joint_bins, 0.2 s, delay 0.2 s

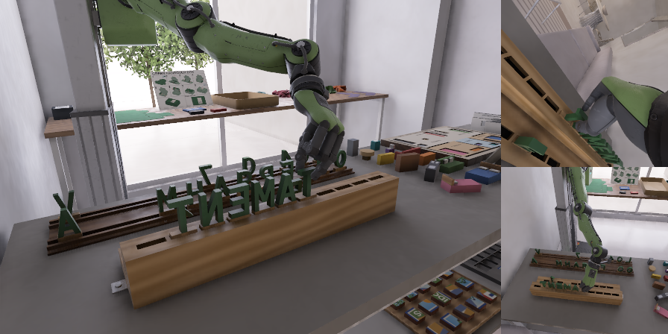R joints 33 54 24 -59 37, 316 -784 134, -43 -10 -90, 21 -98 1, 14, tips 15 27 124, 15 67 125, 6 44 73, -10 40 65. Torso joints 787. Base. Camera 49 -1249 321, 30 90 -32, 94 -33 -3

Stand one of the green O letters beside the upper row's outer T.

128 128 127 129 128 38 128 128 128 128 128 128 128 128 128 128 128 128 135 128 128 128
